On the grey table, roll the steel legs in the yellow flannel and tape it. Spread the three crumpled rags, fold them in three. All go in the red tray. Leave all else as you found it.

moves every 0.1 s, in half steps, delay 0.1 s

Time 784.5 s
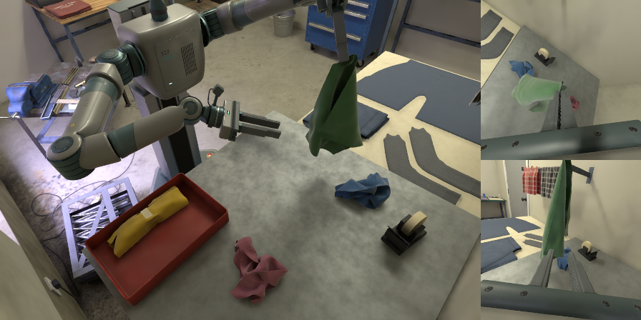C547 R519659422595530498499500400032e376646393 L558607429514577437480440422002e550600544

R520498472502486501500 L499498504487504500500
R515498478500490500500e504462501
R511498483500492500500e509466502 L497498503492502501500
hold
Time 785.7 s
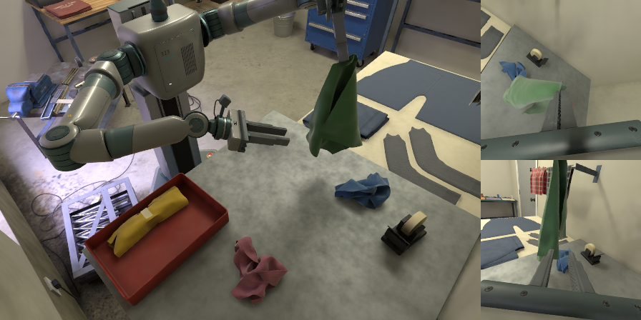C547 R524659415595531508509500400032e376638393 L558607429512571430478433429002e554605548

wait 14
R505498504
R512498504
R520498503
R527498504
R532498502
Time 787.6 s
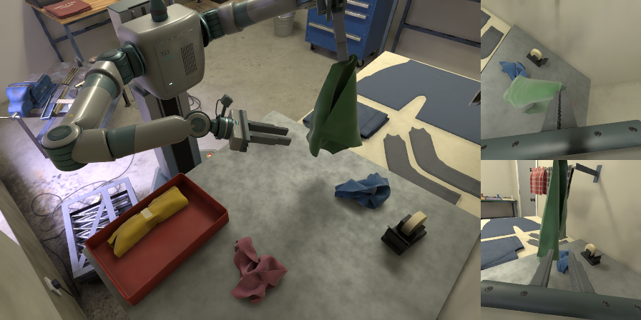C547 R525659416595531508509500400032e378638393 L558607429512571430478433429002e554605548

R533498503
R533500503497500500500
R532500502
R533500503
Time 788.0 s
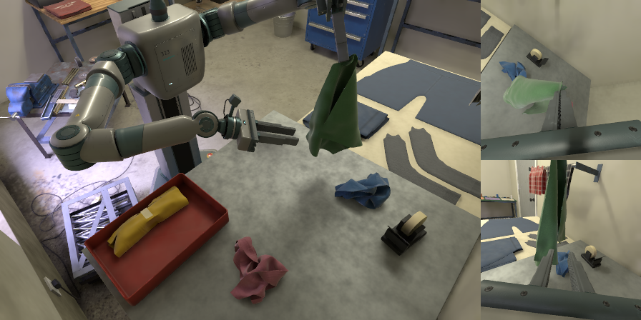C547 R531659415595531508509500400032e383638393 L558608429512571430478433429002e554605548

R533498501
R533498503e539492506
R534498502e541490507
R533500503
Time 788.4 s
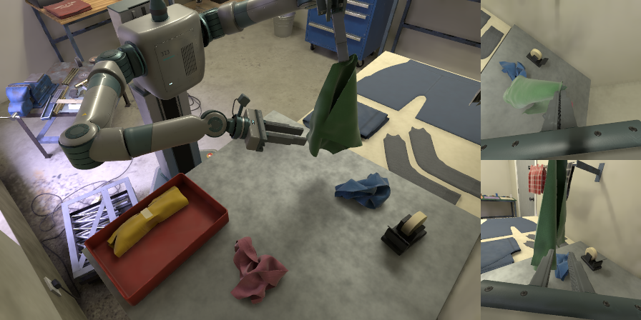C547 R536659415595531508509500400032e389638394 L558607429512571430478433429002e554605548

R533500503
R532502505
R532506505
R531508507
